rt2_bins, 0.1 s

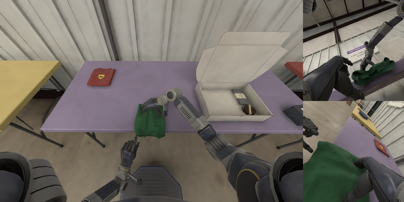R 485 2 22, 1 1 -100, 25 97 2, 96, tips 16 -9 122, 21 106 124, 4 106 125, -12 107 122, -28 104 102. L 314 84 -4, 93 -35 -8, -9 0 -100, 63, tips 15 6 124, 15 -99 125, 6 -44 74, -10 -40 66, -22 -39 60. Base. Camera 107 0 641, 61 0 -79, 0 -100 0

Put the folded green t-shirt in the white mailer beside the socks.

0 128 128 128 128 128 128 0 128 128 128 128 128 128 128 128 128 128 128 128 128 128 128 129 127 129 128 128 128 89 128 128 128 128 128 128 128 128 128 128 128 128 128 128 128 128 128 128
